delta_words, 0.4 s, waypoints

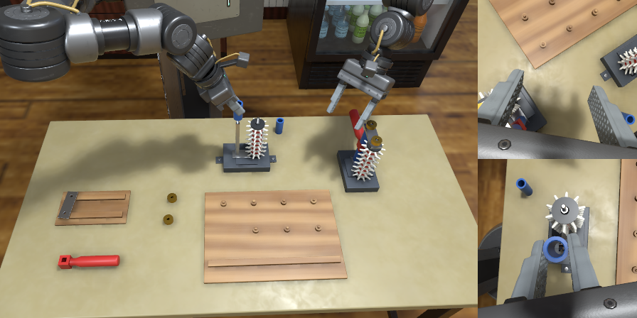R 7 690 686, 47 87 15, 29 0 -96, 22. L 262 673 641, -34 87 -37, -73 0 68, 68. Base. Camera 1672, 1 80 60, 100 -2 0

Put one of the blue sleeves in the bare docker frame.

R down 92 close 22 L right 0 B500500500
